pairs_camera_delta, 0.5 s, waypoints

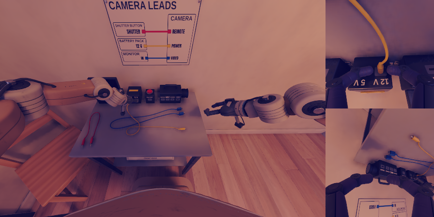R 231 -2 540, -37 -1 93, -84 42 -33, 24, tips 0 -20 130, 0 20 131. L -217 -45 721, -1 3 100, -100 1 -1, 25, tips 0 21 130, 0 -20 131. Base. Head 0 50. Camera 564, 0 -64 -77

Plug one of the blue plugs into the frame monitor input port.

R: position x=-42 y=+2 z=+49 rotation rx=+6.4 ry=-15.5 rz=-26.2 grip=+1 thumb thumb_x=+0 thumb_y=-1 thumb_z=-1 index index_x=+0 index_y=+0 index_z=+0 | L: position x=-3 y=+1 z=-64 rotation rx=-0.1 ry=+0.0 rz=+0.0 thumb thumb_x=+0 thumb_y=+0 thumb_z=+0 index index_x=+0 index_y=-1 index_z=+0 | base forward=+0 left=-1 turn_left=-0.1
